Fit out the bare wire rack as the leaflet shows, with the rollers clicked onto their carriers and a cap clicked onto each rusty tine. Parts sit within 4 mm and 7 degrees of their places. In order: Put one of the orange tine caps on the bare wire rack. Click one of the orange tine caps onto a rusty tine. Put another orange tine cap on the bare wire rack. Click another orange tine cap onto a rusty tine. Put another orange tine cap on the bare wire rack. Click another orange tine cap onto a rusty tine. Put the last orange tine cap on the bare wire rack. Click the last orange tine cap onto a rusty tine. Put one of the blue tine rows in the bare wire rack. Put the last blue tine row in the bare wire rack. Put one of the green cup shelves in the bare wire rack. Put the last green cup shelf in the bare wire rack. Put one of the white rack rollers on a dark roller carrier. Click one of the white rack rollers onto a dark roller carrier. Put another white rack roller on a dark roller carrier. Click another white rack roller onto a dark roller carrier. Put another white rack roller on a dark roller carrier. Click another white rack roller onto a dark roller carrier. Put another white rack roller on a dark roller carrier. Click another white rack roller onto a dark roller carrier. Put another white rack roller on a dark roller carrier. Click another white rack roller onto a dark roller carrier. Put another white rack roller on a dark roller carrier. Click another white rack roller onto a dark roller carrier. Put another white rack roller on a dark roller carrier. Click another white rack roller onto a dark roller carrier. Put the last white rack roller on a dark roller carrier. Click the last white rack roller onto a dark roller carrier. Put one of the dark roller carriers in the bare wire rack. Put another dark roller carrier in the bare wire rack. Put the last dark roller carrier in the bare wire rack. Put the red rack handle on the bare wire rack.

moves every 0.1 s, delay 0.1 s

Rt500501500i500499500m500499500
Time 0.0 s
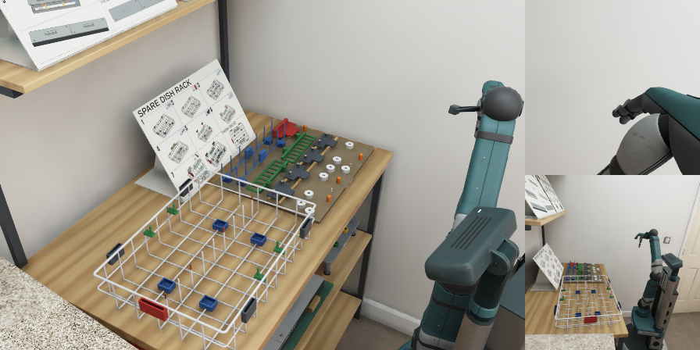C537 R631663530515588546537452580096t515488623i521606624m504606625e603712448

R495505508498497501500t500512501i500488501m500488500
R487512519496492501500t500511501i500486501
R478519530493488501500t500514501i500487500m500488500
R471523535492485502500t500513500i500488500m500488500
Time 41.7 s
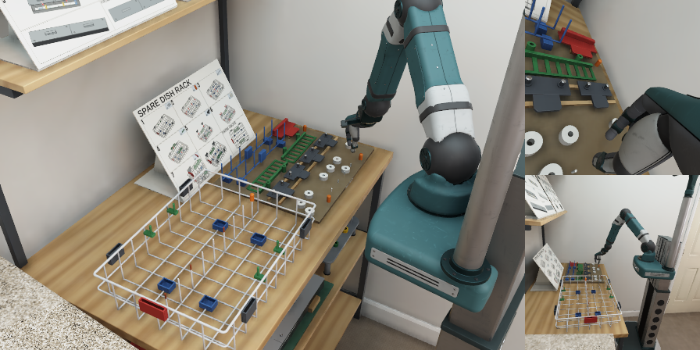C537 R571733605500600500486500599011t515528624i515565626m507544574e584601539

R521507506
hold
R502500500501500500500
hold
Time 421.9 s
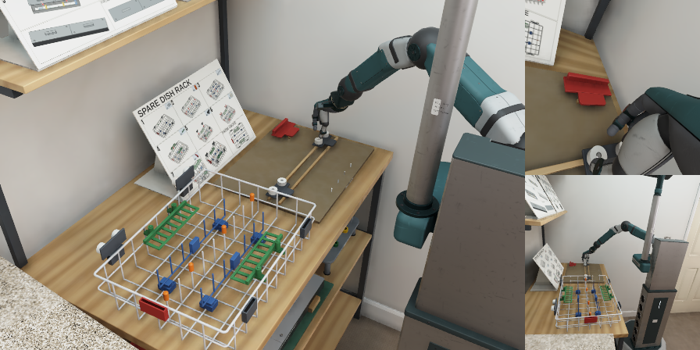C537 R545733628486599496471500596021t515521624i516572625m506543574e595626543

hold
R501501500
R501508500
R501516500
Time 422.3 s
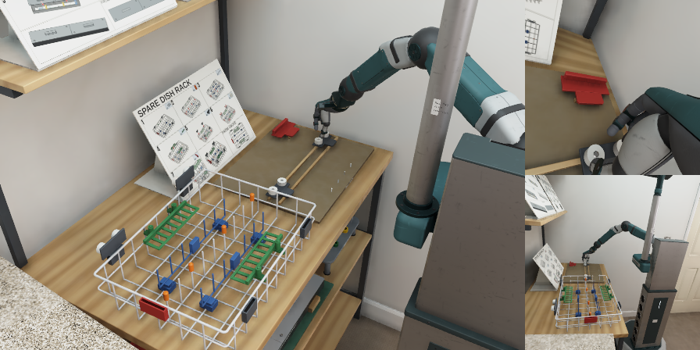C537 R546734629486599496472500596021t515521624i516572625m506543574e596626543

R501521500500499499500
R500519500
R500512500500500500500
R500504500
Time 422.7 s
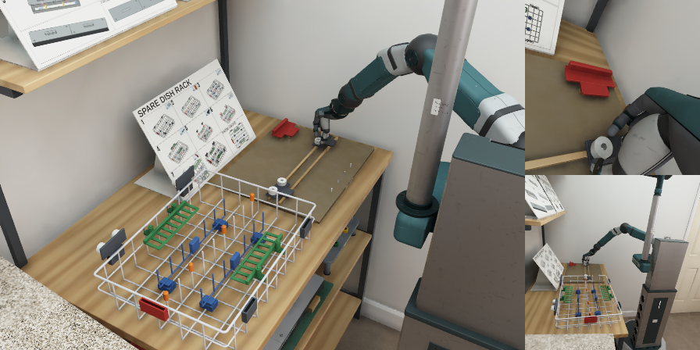C537 R546741629487599496471501596021t515521624i516572625m506543574e595632545

hold
hold
Rt500504500i500496500
hold
Ri500496500
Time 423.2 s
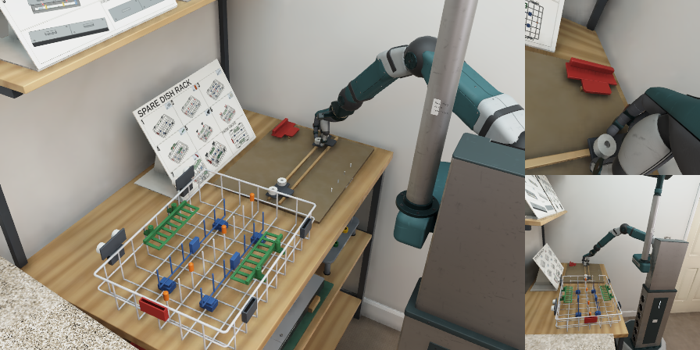C537 R546742629487599496471500596019t516523624i516570625m506543574e595632545

Rt499503500i499496500
R499500500t499503500i499496500
Ri500495500
R500500499t500503500i500495500
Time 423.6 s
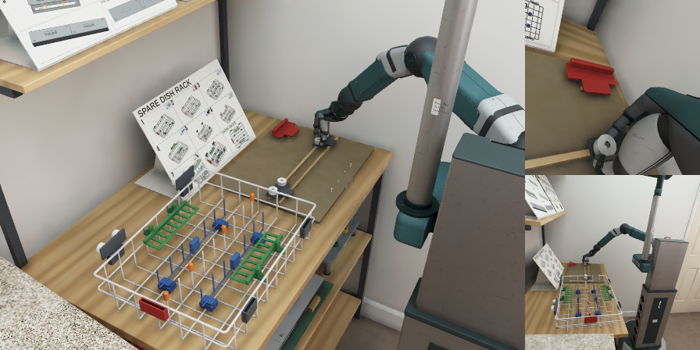C537 R546742629487599496471500596013t515527624i515566626m506543574e595633545

Rt501504499i501494498
Rt502515496i503485495m500500498
Rt503525491i504476490m500500497
Rt503527490i504475489
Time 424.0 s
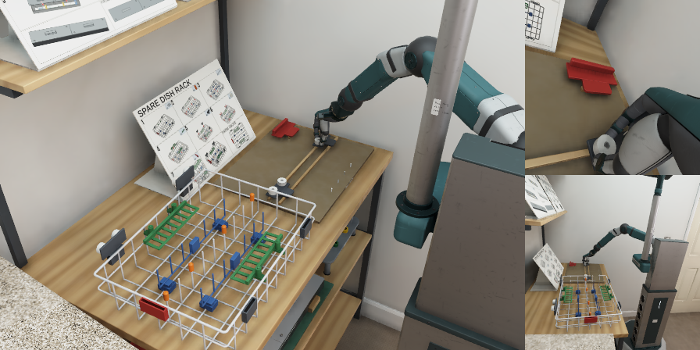C537 R546742629487599496471500596011t515527624i516563625m506543574e595632545

Ri504475490m500500497
Rt503526491m500500497
Rm500500497
Rt506525491i499474489m500500497
